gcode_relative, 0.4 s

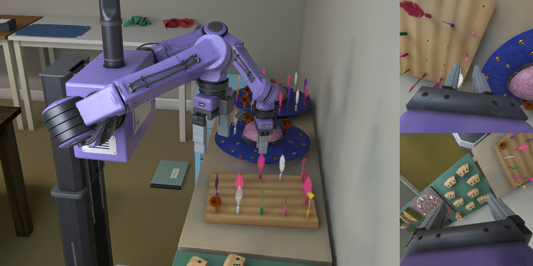R 402 -332 439, 0 0 -100, 39 92 0, 94. L 506 172 156, 0 0 -100, -23 97 0, 32. Base. Camera 546 -1324 965, -15 88 -45, 98 17 0

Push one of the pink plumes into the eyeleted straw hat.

T2 G91 G1 X-0.2 Y0.3 Z-47.0
